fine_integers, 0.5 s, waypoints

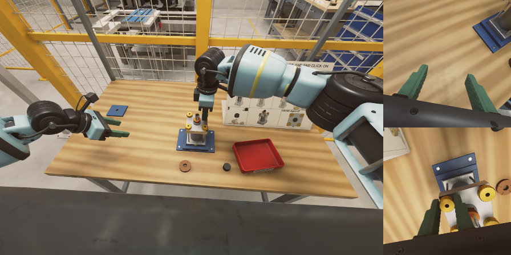R 528 -27 145, 0 0 -100, -100 7 0, 23. L 455 295 125, 45 -45 -77, -71 -71 0, 64. Base. Camera 133 4 558, 62 3 -78, 6 -100 0
52821,-2664,14485,21364,-23008,15,2333,45529,29458,12485,25212,-10453,9112,6429,0,0,0

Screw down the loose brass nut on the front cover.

52817,-2676,14357,29419,-10944,18,3833,45565,29452,12498,25212,-10452,9108,6429,-3,-2,0
